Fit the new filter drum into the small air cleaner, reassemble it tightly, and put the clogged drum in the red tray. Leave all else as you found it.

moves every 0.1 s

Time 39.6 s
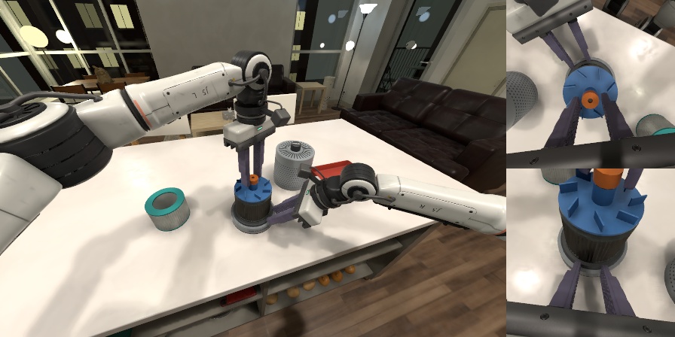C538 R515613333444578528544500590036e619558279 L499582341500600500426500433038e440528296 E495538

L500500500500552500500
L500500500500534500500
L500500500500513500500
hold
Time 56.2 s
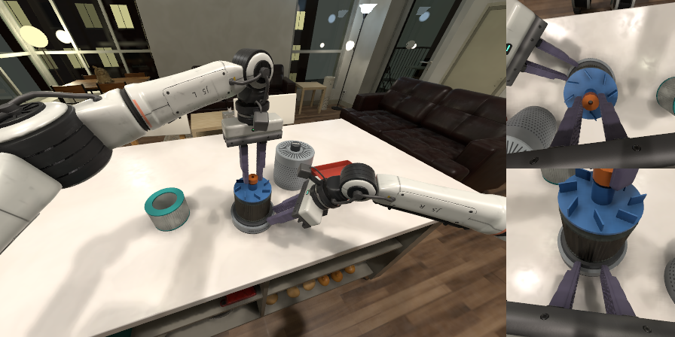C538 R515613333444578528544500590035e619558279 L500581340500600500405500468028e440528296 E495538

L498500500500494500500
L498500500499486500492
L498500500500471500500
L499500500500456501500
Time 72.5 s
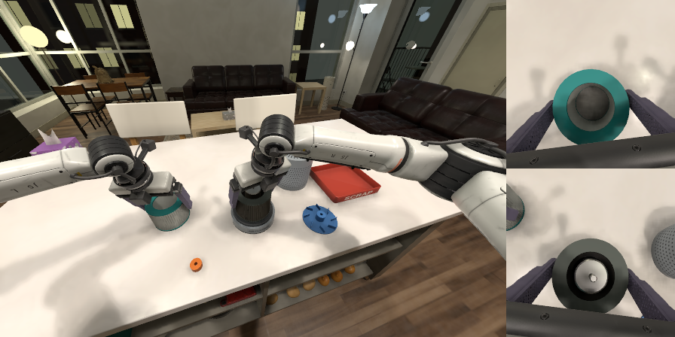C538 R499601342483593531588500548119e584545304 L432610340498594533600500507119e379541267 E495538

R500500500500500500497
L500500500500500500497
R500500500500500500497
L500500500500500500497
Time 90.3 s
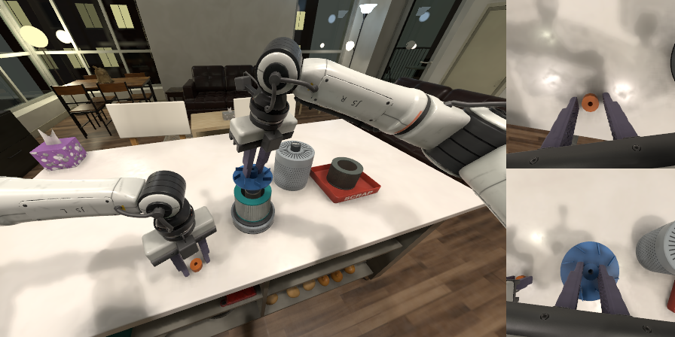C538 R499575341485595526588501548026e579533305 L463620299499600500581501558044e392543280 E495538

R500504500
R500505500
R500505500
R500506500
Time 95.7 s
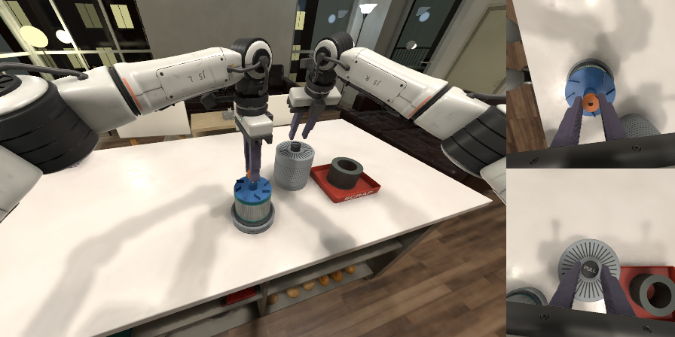C538 R539572385495593536599500515036e585531303 L500578340501600500468501595028e440521294 E495538

hold
hold
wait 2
L501500499
L503501498
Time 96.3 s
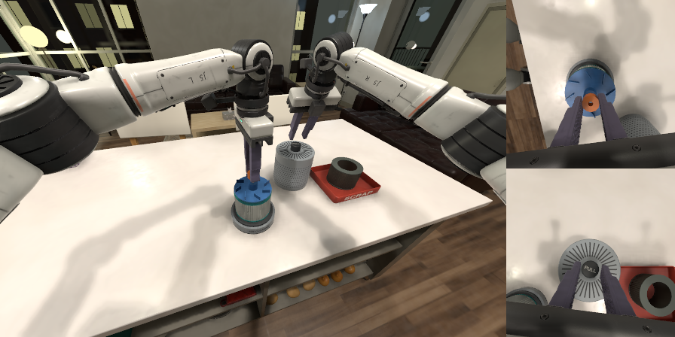C538 R539572385495593536599500515036e585531303 L500578340501600500468500595028e440521294 E495538

L503503499
L501504500
L500505500
L500505500
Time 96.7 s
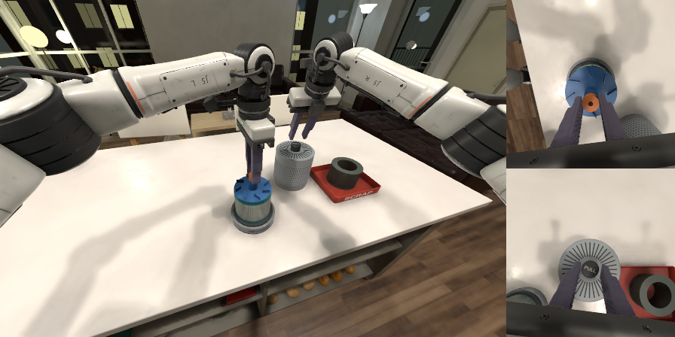C538 R539572385495593536599500515036e585531303 L500580340501600500468500595028e441522295 E495538

L500505500
L500507500
L500509500
L500500501
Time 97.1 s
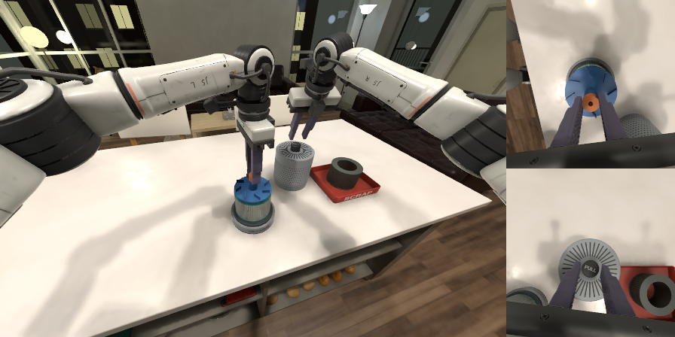C538 R539571385495593536599500515036e585531304 L500580340501600501468500595028e440522295 E495538

L500500500
hold
hold
hold
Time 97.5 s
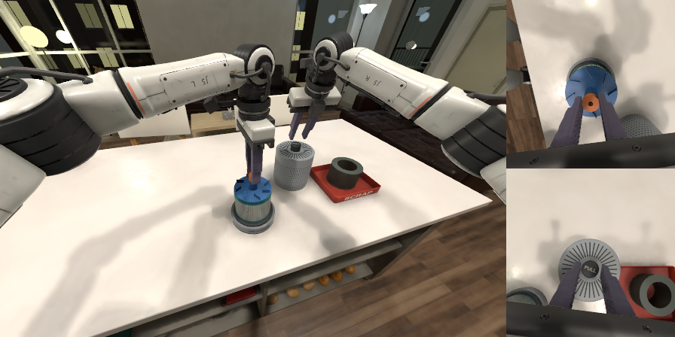C538 R539571385495593536599500515036e585531303 L500580340501600500468500595028e441522295 E495538

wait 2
L500499500
L501498499
L501500499
L500503500
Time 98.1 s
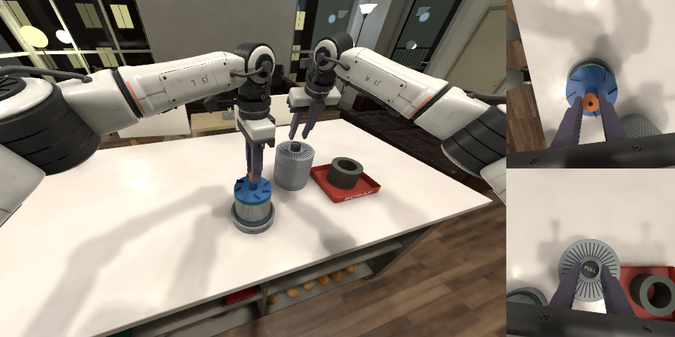C538 R539572385495593536599500515036e585531303 L501579339501600500468500595028e441522295 E495538

L500506500
L500506500
L500509500
L500511500
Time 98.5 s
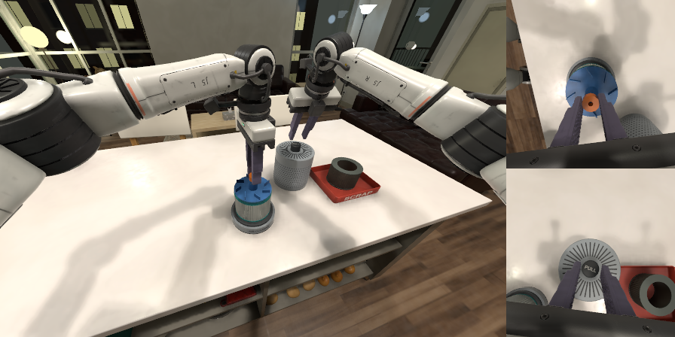C538 R539571385495593536599500515036e585531304 L501580340501600501468499595028e440522295 E495538

L500501501
hold
hold
hold
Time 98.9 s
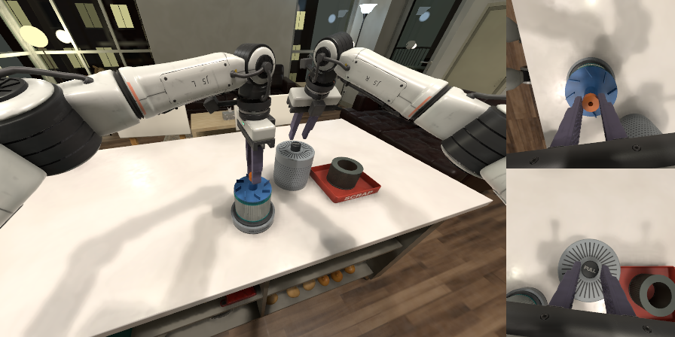C538 R539572385495593536599500515036e585531303 L501580340501600500468500595028e441522295 E495538

hold
hold
L500500499
L499499499
L499498499
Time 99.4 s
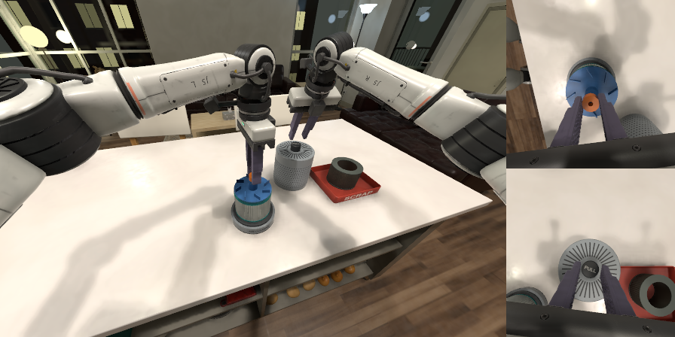C538 R539572385495593536599500515036e585531303 L500580339501600500468500595028e440522295 E495538

L500500500
L500503500
L500506500
L500507500
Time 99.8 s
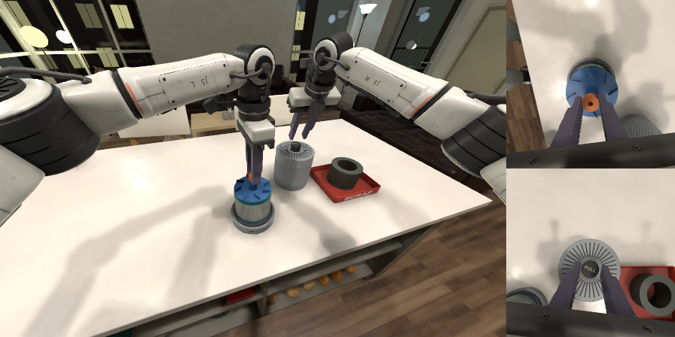C538 R539571385495593536599500515036e585531303 L500580339501600501468500595028e440522295 E495538

L500509500
L500500500
hold
hold
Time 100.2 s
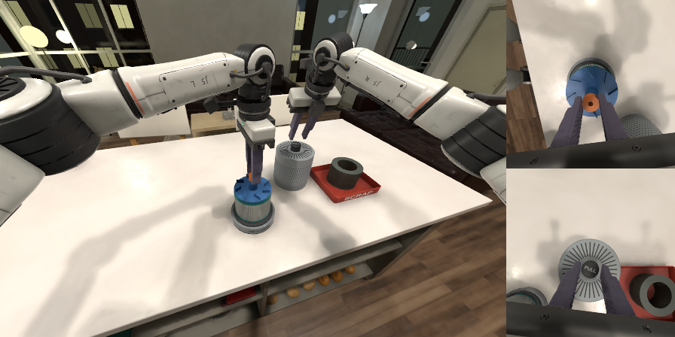C538 R539572385495593536599500515036e585531303 L500580339501600500468500595028e440522294 E495538

hold
hold
hold
hold
L500498501
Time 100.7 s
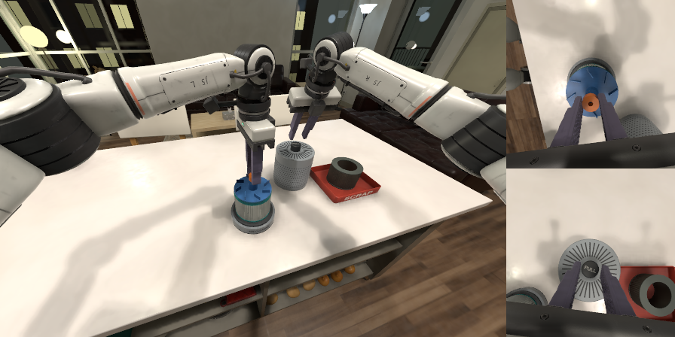C538 R539571385495593536599500515036e585531303 L500580339501600500468500595028e440522295 E495538

hold
L500501501
L500505500
L500506500
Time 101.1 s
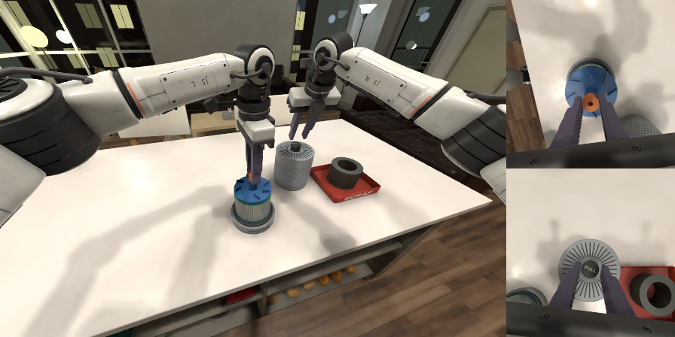C538 R539571385495593536599500515036e585531303 L500580340501600501468500595028e440522295 E495538

L500507500
L500510500
L500501501500500500500
hold
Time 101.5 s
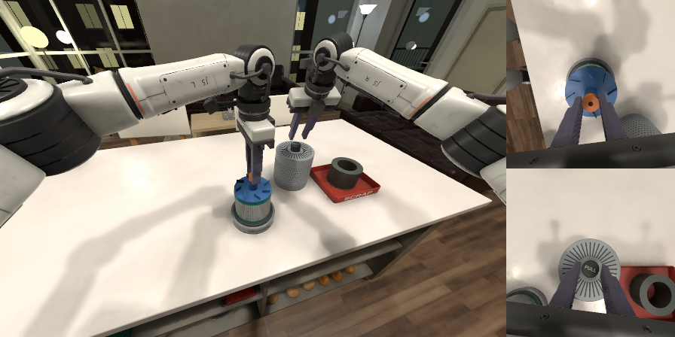C538 R539572385495593536599500515036e585531303 L500580340501600501468499595028e440522295 E495538

L500501500
hold
hold
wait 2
L499500500499500500500
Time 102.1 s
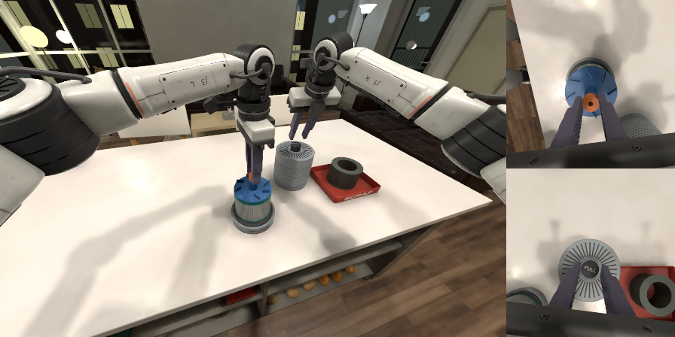C538 R539571385495593536599500515036e585531303 L500580340501600501468499595028e440522295 E495538

L497498500
L496499500
L498501500
L500504500
